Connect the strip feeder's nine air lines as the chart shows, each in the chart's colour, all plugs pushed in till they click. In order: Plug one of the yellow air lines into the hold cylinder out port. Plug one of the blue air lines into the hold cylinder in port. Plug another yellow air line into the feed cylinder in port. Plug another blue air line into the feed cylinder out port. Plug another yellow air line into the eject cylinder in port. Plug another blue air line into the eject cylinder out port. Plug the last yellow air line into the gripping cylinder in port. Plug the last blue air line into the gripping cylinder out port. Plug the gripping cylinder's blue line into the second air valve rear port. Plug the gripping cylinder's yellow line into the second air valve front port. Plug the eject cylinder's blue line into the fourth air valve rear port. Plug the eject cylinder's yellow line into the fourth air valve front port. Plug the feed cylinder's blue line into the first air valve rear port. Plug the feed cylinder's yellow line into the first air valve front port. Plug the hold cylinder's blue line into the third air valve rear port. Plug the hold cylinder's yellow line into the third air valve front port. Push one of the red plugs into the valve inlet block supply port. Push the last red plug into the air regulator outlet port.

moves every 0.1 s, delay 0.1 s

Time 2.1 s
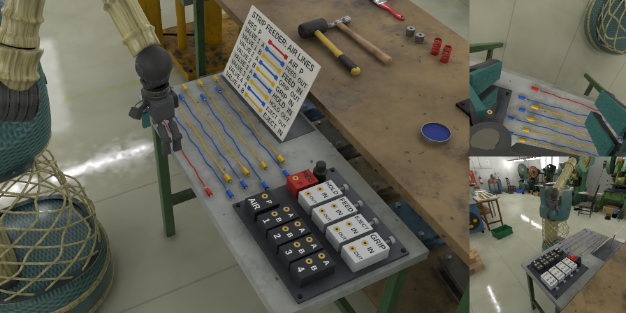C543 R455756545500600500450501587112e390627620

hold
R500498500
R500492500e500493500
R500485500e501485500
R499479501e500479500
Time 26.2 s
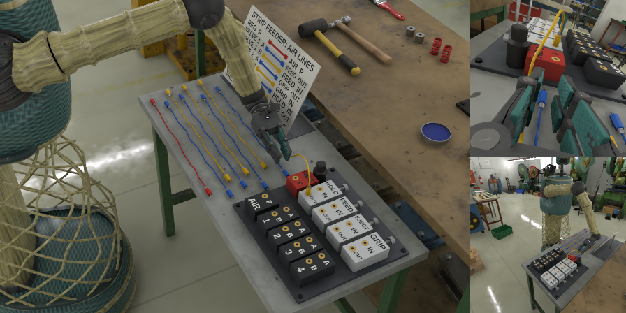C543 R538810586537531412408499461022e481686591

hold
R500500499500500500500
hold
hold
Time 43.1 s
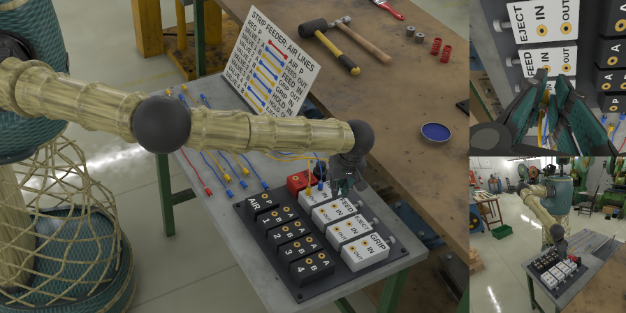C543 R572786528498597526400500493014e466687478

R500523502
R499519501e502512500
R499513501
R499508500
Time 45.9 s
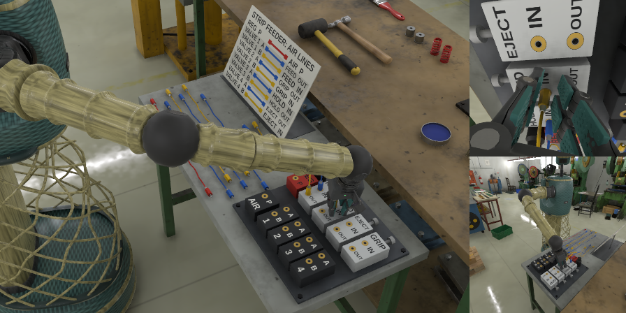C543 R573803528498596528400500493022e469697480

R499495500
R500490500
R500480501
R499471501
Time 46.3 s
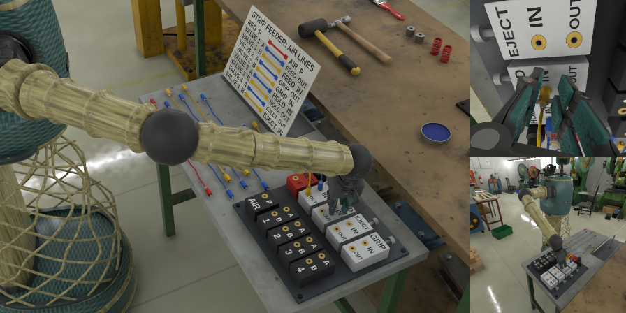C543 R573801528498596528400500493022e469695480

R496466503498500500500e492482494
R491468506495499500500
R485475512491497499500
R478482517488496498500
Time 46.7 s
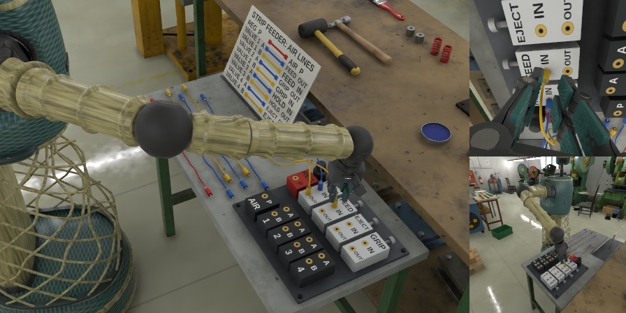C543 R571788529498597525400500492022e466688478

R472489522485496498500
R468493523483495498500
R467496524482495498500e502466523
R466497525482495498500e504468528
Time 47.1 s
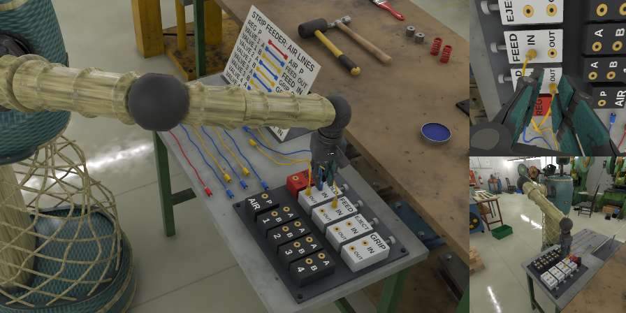C543 R560782538501600504401501486022e465673482

R466498526481495499500e506468535
R466498527481495499500e508470541
R466498529481494498500e509472546
R467499528482494498500
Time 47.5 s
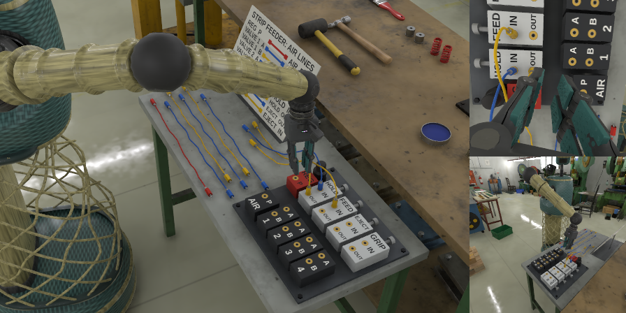C543 R545781548504597478402499478022e467659496

R470502523482495497500
R474506520482496496500
R478512518482496495500e511492556
R482515516483496494500e512500556
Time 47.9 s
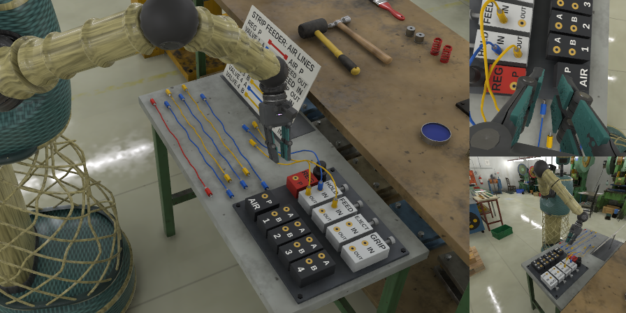C543 R532782559512588453404497471022e470649518

R484518513483496493500e512504558
R485519512483495492500e512509560
R485520512483495492500
R485521511484496493500
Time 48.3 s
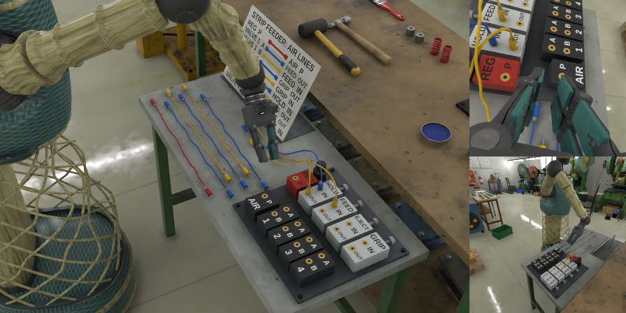C543 R525790564524571434406499465022e475650542

R487521511484496493500
R489521511484496492500e507530556
R494522512485497493500e507536551
R500523511486498494500e506539546
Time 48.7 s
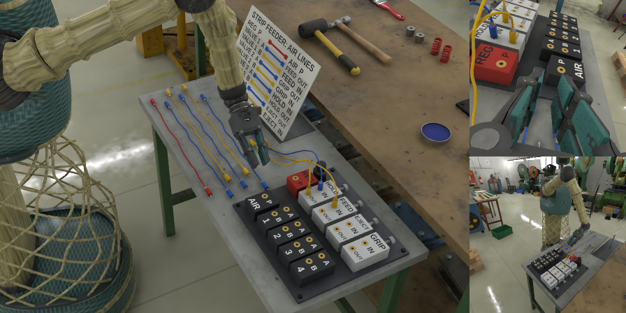C543 R519799569535551421408500460022e479660568

R505522510488499494500e505538538
R507520508491500495500
R506513506494500497500
R504508503
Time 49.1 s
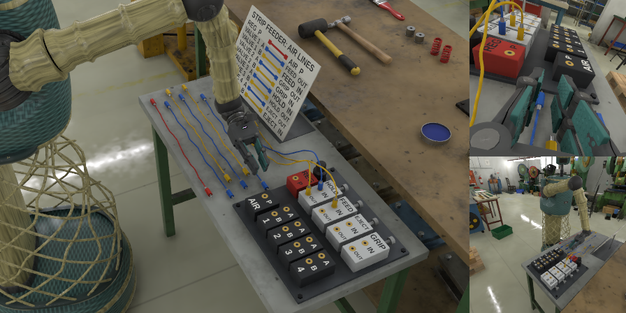C543 R521808573539533414409500459022e481676584

R502503501499499499500
R500501500
R500500501500500500500
hold
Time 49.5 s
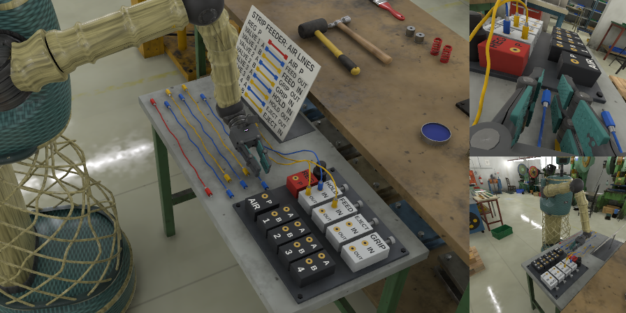C543 R522810574540529413409500458022e481680587

R500500499
R500501496
R501502493
R502505489
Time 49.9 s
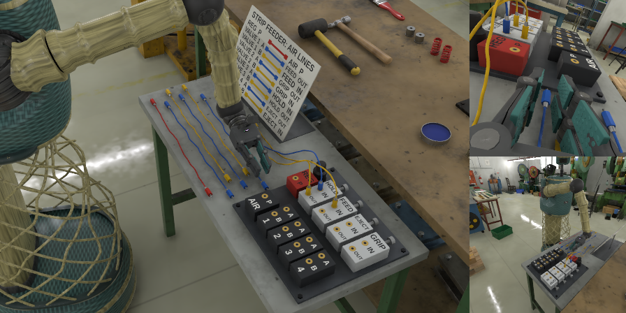C543 R522811573540529413409500458022e481680587

R502507486e504506491
R502509489
R501509494
R500507499
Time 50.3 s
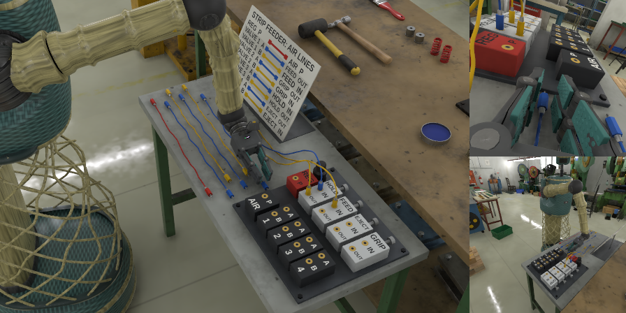C543 R523814568540530413409500458022e483682584

R500504501
R500502500
hold
R499501500500500500478
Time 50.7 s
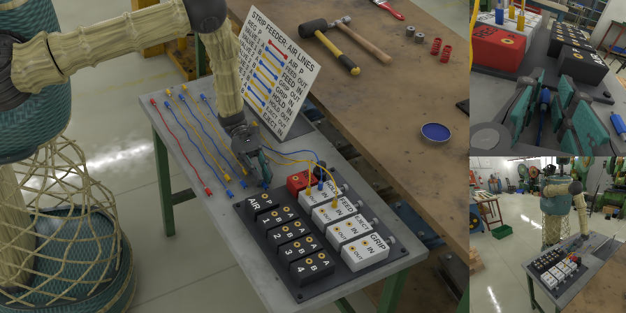C543 R523816568540529413409500458022e483684584

hold
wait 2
R500500500500500500500
hold
hold
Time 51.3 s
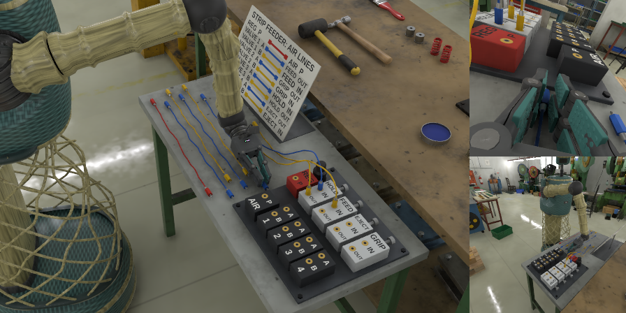C543 R523816568540529413409500458014e483684585

R500497500
R501492500
R502482499502500501500e498481490
R503473497505501502500e497469480
R507465492510502503500e495457467
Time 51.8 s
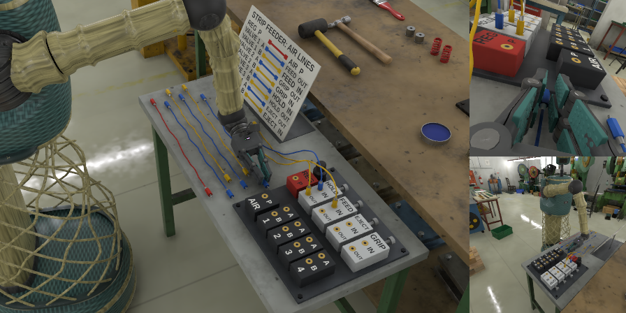C543 R523812568540530413409500458014e482680583

R510462490513502504500e492451457
R513465486516502505500e491453447
R515472482517503506500e491461440
R517481477518503506500e491471435
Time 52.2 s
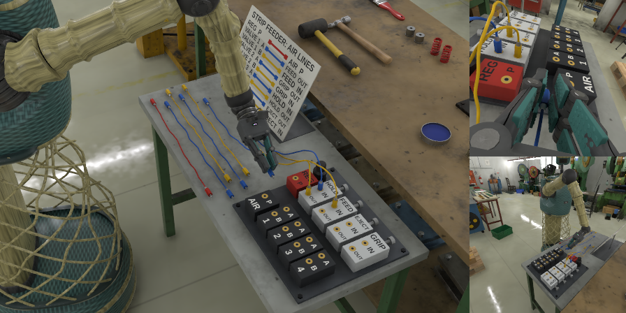C543 R527797564536548420408502461014e479661566

R518489474518503506500e492483433
R518494474518503506500
R517495473519503506500
R517495473519502505500
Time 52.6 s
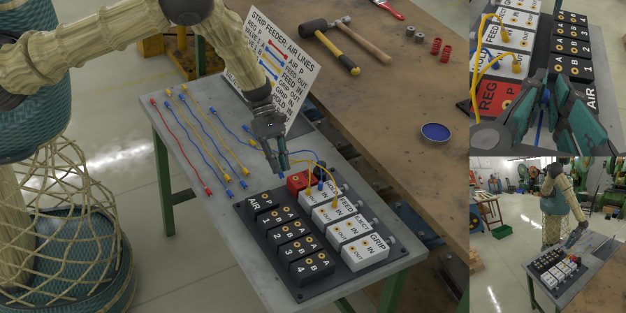C543 R535791553527570434406504466014e476652538

R517496473518502505500e487505434
R518497473518503506500
R518497473518503506500
R517497473518503506500
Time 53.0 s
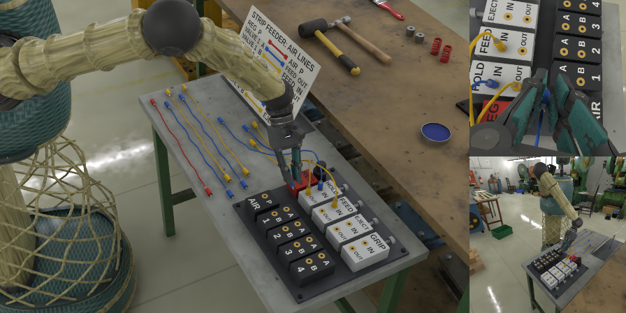C543 R542790542518588455404505471014e470653510

R516497474518503506500e484523445
R517498475519503506500e485528449
R517500478519503505500e487530456
R517501484518504504500e491530465
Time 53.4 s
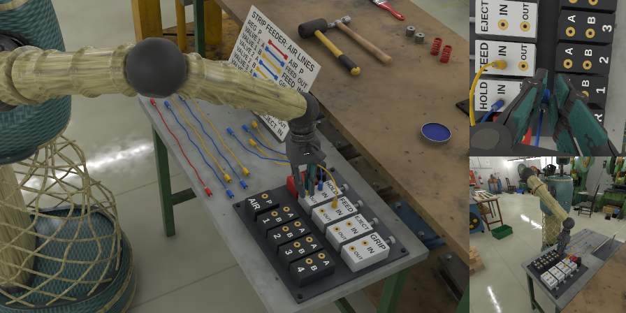C543 R550788530508598480403503477014e464663487

R516502489518505504500
R515504493518506504500
R515506495517506504500
R514508496515506503500
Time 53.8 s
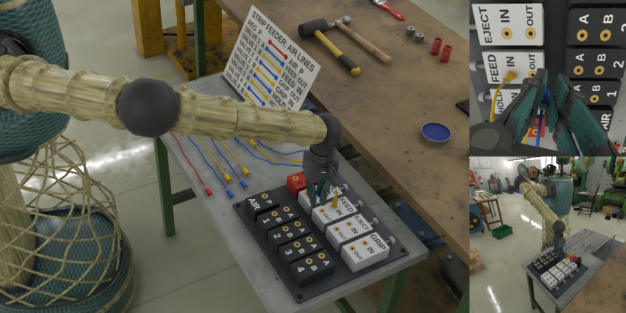C543 R557789525501600507401502485014e461676475

R512510498513505503500
R508512501510503502500
R505514502506502501500
R502511501
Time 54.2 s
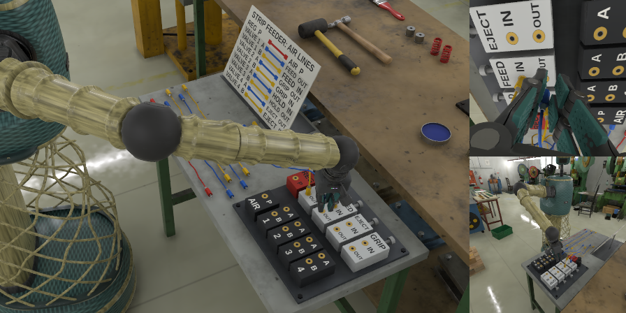C543 R563794523498597526400500492014e462686472

R500507501
hold
R499501501500500500500
hold
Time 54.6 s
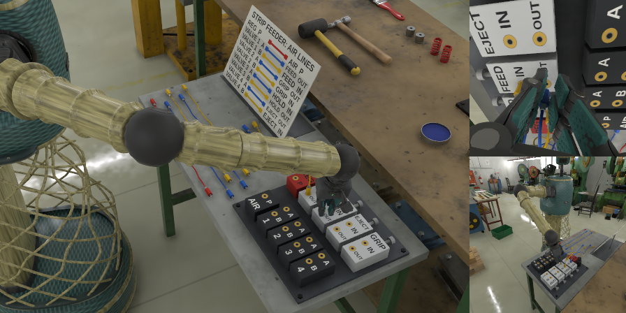C543 R563797523498596528400500493014e462689472

hold
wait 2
R499499501
R499498501
hold
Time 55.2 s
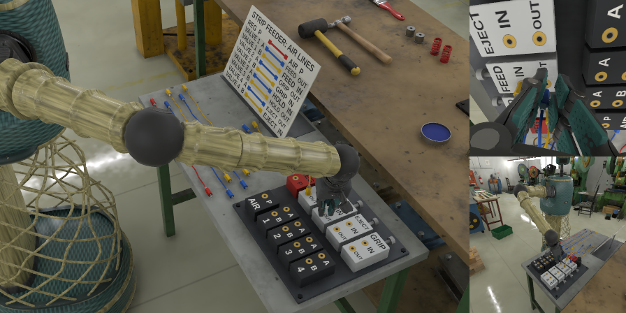C543 R563797523498596528400500493014e462689472

hold
hold
R500504501
R500508501
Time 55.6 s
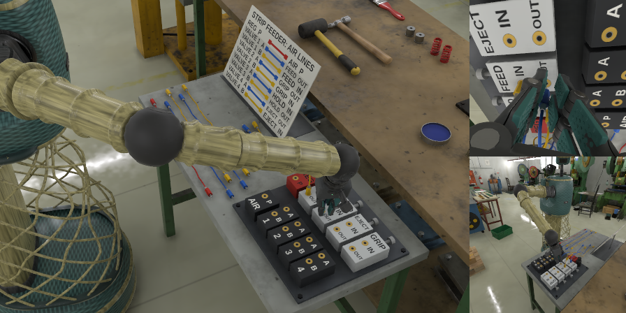C543 R563797523498596528400500493014e462689472

R500508501
R500505501e499506498
R500504500e500507498
R499505500e501504500
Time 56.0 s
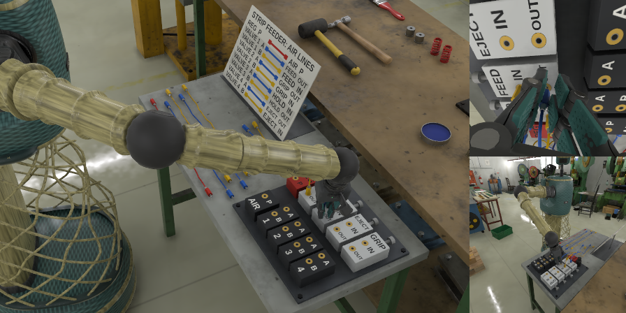C543 R563800524498596528400500493014e463691473

R500507500
R500508500
R500509500
R499511500
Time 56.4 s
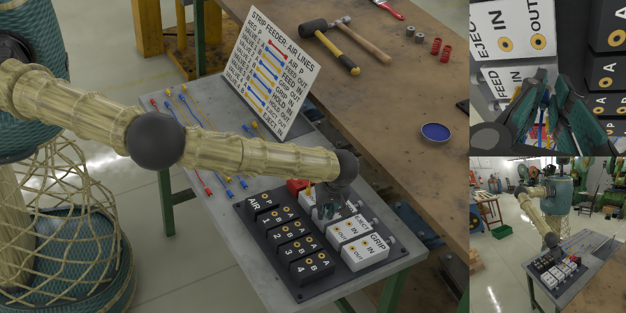C543 R563801523498596529400500493014e463692472

R499511500
R500508500499500500500
hold
hold
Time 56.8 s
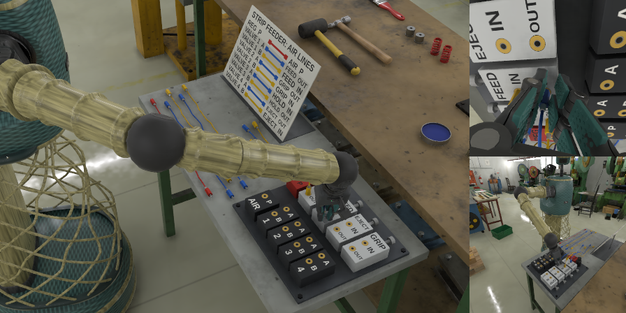C543 R563803523498596530400500493014e463693472

R500502500
R500499500499500500510
R500499500499500500508
hold
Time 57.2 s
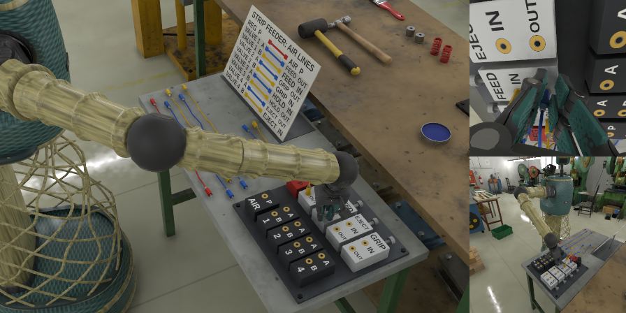C543 R563803523498596529400500493018e463693472

hold
R499498501
R499494501
R500489500
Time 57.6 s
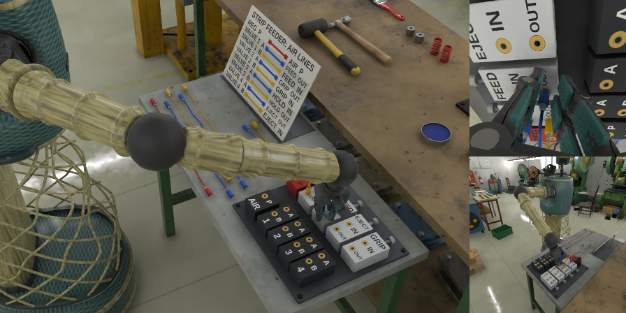C543 R563802523498596529400500493022e463692472

R500480500
R499471501499500500500
R496466504498499500500
R492468507495498500500e492479498
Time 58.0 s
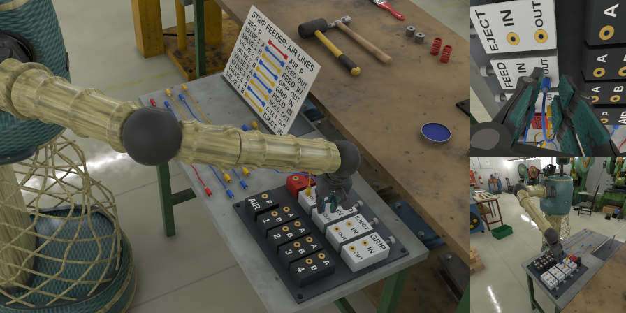C543 R563793523498596528400500493022e461688472

R486475512491497499500
R479482517488496498500
R474490522485495498500
R470494525483495498500
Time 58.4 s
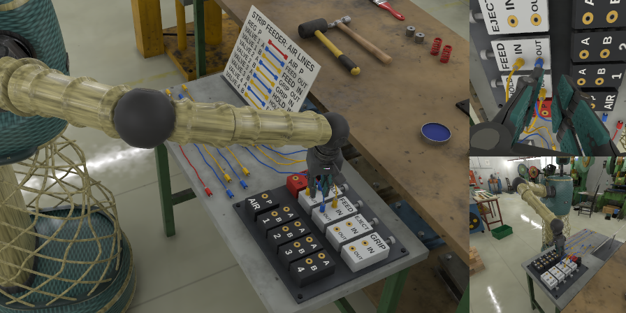C543 R556783529500599514401501488022e459677472

R469496526482495498500
R469497526481494497500e507465533
R469497526481494497500
R469498527482494498500
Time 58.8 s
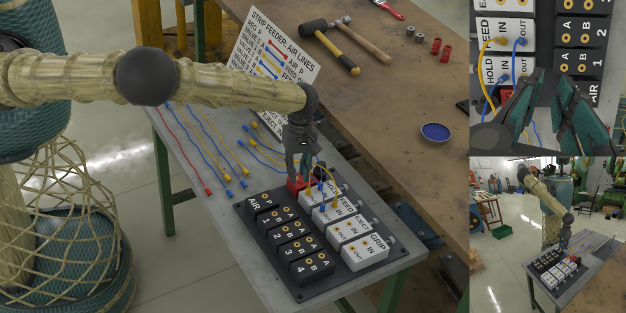C543 R543782540504599488402501479022e460661483

R469498529482494498500
R469499529482494498500e511474554
R469502528482495497500e511479557
R471505528482495496500e512484562
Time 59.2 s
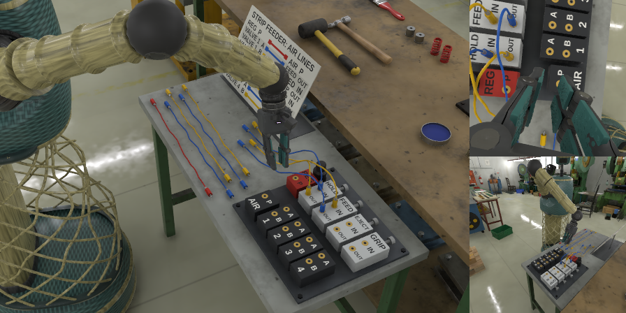C543 R530781552509592463404498471022e464648504

R474510528482495494500e514491567
R476515530483495493500e515498571
R477518530484496493500e514505575
R478519529484496492500e513512577
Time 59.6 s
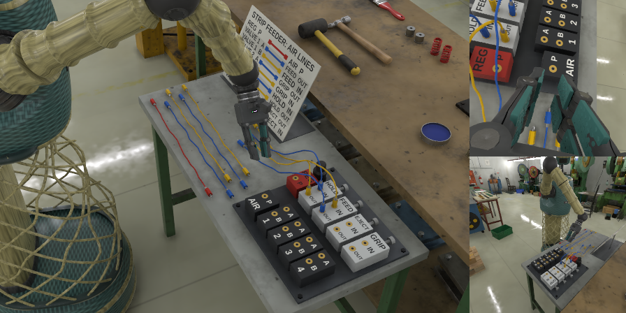C543 R518786564521579442407498464022e470644532

R478520529483496492500e511519577
R478521529483496492500e508524576
R479521528484496492500e504529574
R481521527484496492500e502534570
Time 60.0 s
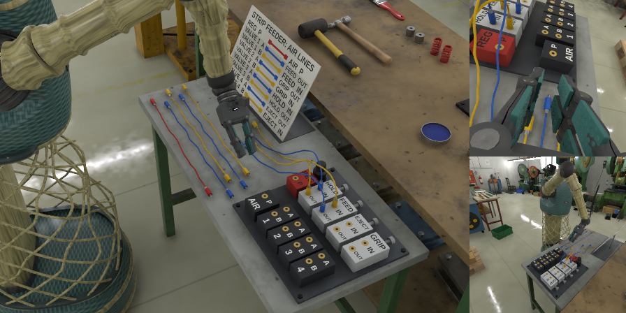C543 R509795577533559426409500459022e475651565

R488522524485497493500
R496524520487498493500
R503523514489499494500
R506519510491499496500e501534527
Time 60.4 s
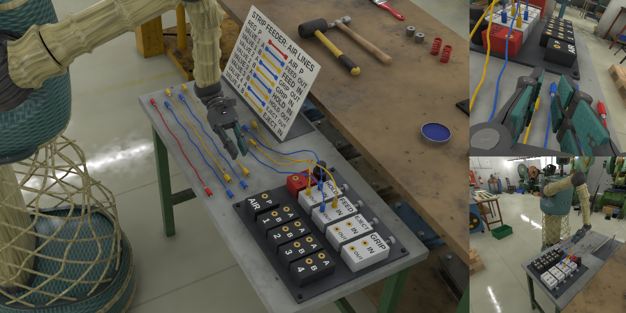C543 R505805586541538417410500455022e475667592

R506513506494499497500e504526511
R504508503497499498500e505517500
R502504501499500499500e504509497
hold
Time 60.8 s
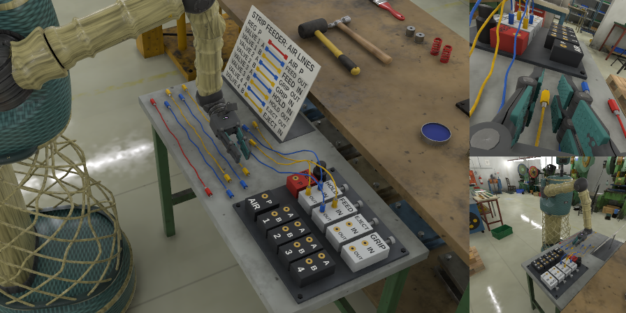C543 R508810588543530415411500455022e477679599

hold
hold
hold
hold
R501500499
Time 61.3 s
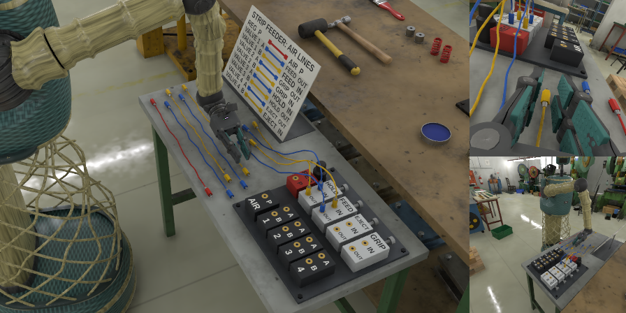C543 R508810588543529415411500455022e477679599

R501500498
R500500499
hold
R500500501
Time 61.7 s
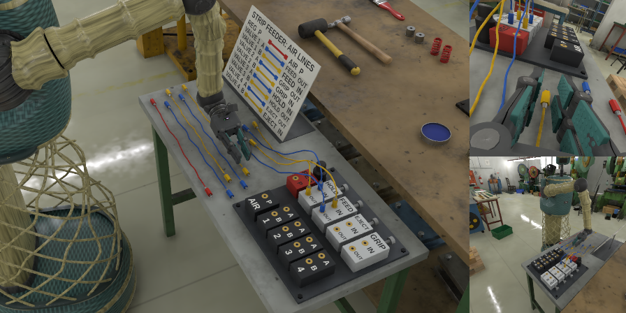C543 R508810588543530415411500455022e477679598

hold
R500500498
R501501495
R502504491
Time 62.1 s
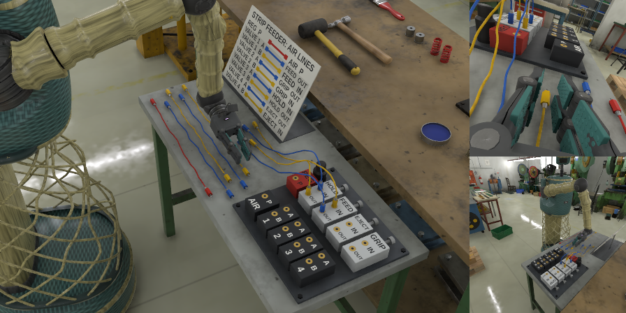C543 R508810587543530415411500455022e477679598

R503507488499501500500
R503508488e505508492
R502509492e504509495
R500508497
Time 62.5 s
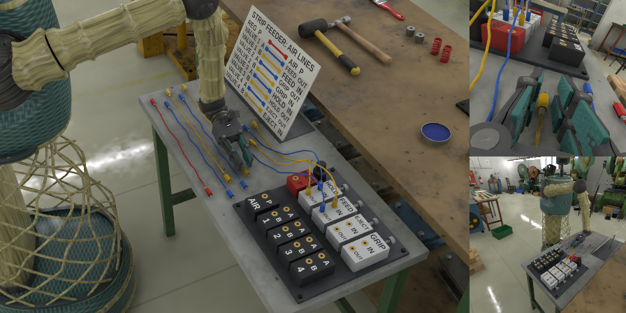C543 R509814583542529414410500456022e478682596

R499506500
hold
R500501500
R500501500501500500478
